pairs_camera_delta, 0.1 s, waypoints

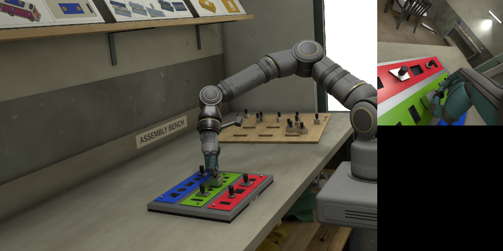R 68 132 1171, 11 98 17, -24 19 -95, 3, tips 15 26 90, 15 47 92, 6 38 53. Base. Camera 433, -10 -97 -21

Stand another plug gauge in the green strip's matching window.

position x=+1 y=+11 z=+2 rotation rx=-0.5 ry=+0.1 rz=-0.1 grip=-3 thumb thumb_x=+1 thumb_y=+7 thumb_z=-3 index index_x=+1 index_y=-6 index_z=-4 middle middle_x=+0 middle_y=+0 middle_z=+1 | base forward=+0 left=+0 turn_left=+0.0
